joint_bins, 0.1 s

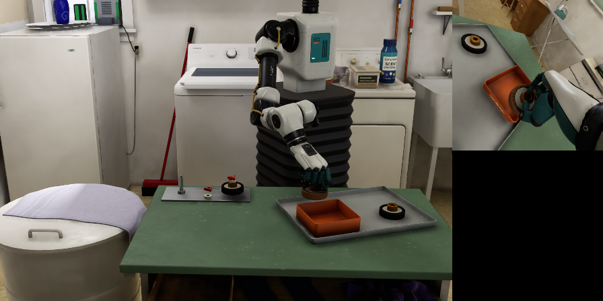R joints 33 22 77 31 -75 -18, 594 -365 926, 0 0 -100, 97 24 0, 13, tips 17 27 107, 17 66 108, 6 45 63, -10 43 56, -22 42 51. Torso joints 407. Base. Camera 1736 -1165 1494, -86 40 -31, 42 91 -1

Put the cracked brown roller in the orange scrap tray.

128 128 128 128 128 128 0 128 128 128 128 128 128 128 128 128 128 128 128 128 128 128 128 129 129 133
